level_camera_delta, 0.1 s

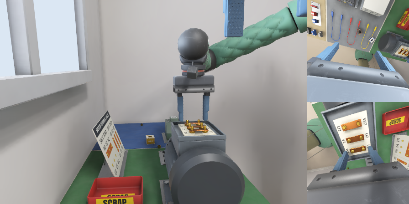R 113 155 651, 0 100 0, -100 0 -4, 60. L 104 -42 221, 0 100 0, -11 0 99, 110. Base. Camera 389, 0 16 99, 100 3 0

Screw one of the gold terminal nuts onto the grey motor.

R493471524500507500500 L500500499500500500500 B500500500
